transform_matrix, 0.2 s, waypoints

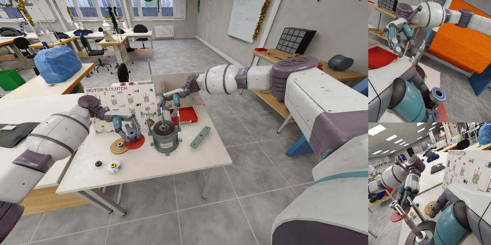R 736 -207 194, -60 56 -56, 68 73 1, 36, tips 21 19 153, 21 96 155, 8 54 93. L 666 -8 176, -83 -8 -56, -11 99 2, 10, tips 23 -36 153, 24 -78 155, 9 -56 78. Camera 212 -39 630, 65 -35 -68, -47 -88 0
right matrix: -0.414 0.680 -0.605 0.736 0.378 0.733 0.565 -0.207 0.828 0.005 -0.561 0.194; gripper: 0.036; thumb: 0.021 0.019 0.153; index: 0.021 0.096 0.155; middle: 0.008 0.054 0.093
left matrix: -0.553 -0.112 -0.826 0.666 -0.079 0.994 -0.082 -0.008 0.830 0.020 -0.558 0.176; gripper: 0.010; thumb: 0.023 -0.036 0.153; index: 0.024 -0.078 0.155; middle: 0.009 -0.056 0.078

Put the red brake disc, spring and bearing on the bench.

right matrix: -0.421 0.684 -0.595 0.732 0.386 0.729 0.565 -0.202 0.821 0.008 -0.571 0.176; middle: 0.009 0.054 0.093
left matrix: -0.549 -0.103 -0.830 0.661 -0.103 0.993 -0.056 0.005 0.830 0.055 -0.555 0.126; gripper: 0.000; thumb: 0.027 -0.059 0.146; index: 0.027 -0.054 0.147; middle: 0.009 -0.056 0.079
